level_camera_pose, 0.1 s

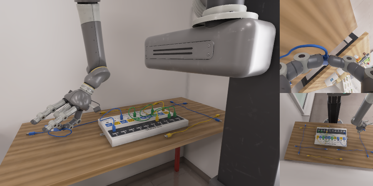R -323 281 580, -50 77 -40, -15 -53 -83, 7, tips 0 -18 158, 30 111 168, 0 13 160, -30 106 171. Base. Camera 404, 0 23 97, 100 1 0
R419570395450577460485447417007t500500500i500500500m500500500r500500500 B500500500

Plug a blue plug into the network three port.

R422569399445578469461443428000t500514492i500499501m500479487r500498501
